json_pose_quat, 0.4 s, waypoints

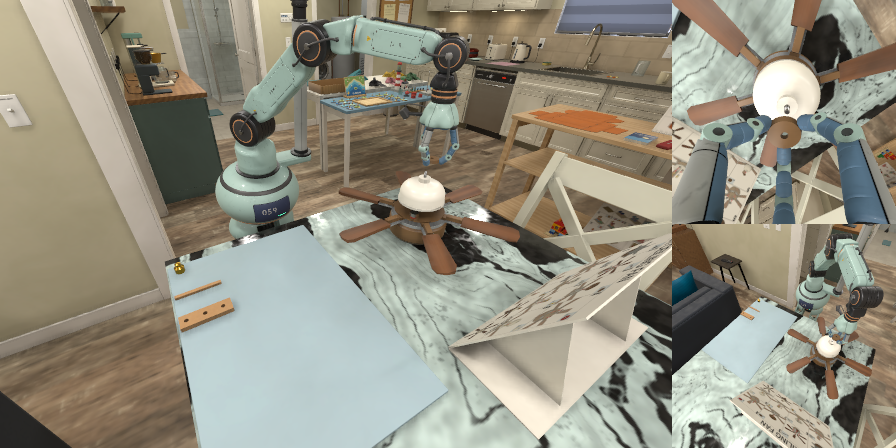R 506 328 249, 0 0 -100, -21 98 0, 35, tips 0 -25 146, 22 13 147, -22 13 146. Base. Camera 1037 -311 574, -70 43 -57, 53 85 0
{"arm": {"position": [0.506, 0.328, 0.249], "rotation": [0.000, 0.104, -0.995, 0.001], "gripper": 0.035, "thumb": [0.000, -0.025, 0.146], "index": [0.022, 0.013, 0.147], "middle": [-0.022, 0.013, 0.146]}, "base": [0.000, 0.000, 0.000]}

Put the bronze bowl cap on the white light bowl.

{"arm": {"position": [0.509, 0.336, 0.238], "rotation": [-0.003, 0.106, -0.994, -0.002], "gripper": 0.020, "thumb": [0.000, -0.014, 0.143], "index": [0.009, 0.005, 0.141], "middle": [-0.008, 0.005, 0.140]}}
